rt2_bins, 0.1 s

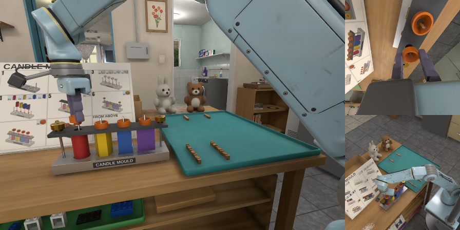R 419 460 133, -1 0 -100, -87 -49 1, 31. Base. Camera -26 321 232, 94 -23 -25, -24 -97 -1

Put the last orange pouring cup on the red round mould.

0 128 128 126 128 128 128 167 128 128 128
